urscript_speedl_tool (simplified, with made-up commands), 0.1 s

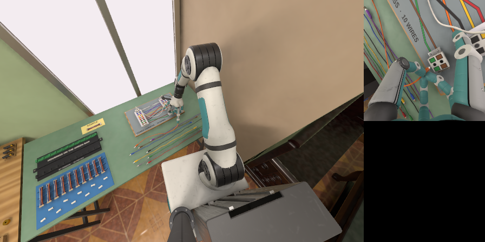R -58 786 551, -21 93 -29, 78 34 53, 3, tips 0 -9 132, 89 -29 145, 6 8 133, -7 7 132, -89 -29 145. Base. Camera 832, 0 85 52, 100 0 0

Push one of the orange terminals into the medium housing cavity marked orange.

speedl(in_tool([0.017, 0.003, -0.018, 0.00, 0.00, 0.00]), a=5)
rq_move(255)
set_thumb([0.000, 0.000, 0.000])
set_index([0.000, 0.000, 0.000])
set_middle([0.000, 0.000, 0.000])
set_ring([0.000, 0.000, 0.000])
set_little([0.000, 0.000, 0.000])
set_base([0.000, 0.000, 0.00])
